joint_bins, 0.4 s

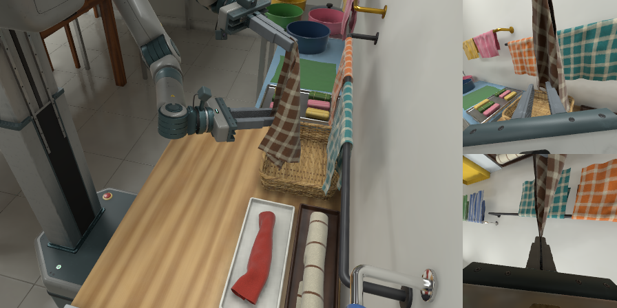R joints 98 -1 -118 100 34 -116 -48, 713 -32 1274, 85 -49 -19, 50 86 3, 2. L joints 34 -9 -66 72 -56 -98 87, 690 -25 1064, 84 53 -14, 53 -85 0, 30. Torso joints 930. Base. Camera 766 -798 1616, -17 73 -67, 97 25 3

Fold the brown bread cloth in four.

128 128 128 128 128 128 128 0 128 128 127 127 127 128 129 0 128 128 128 128
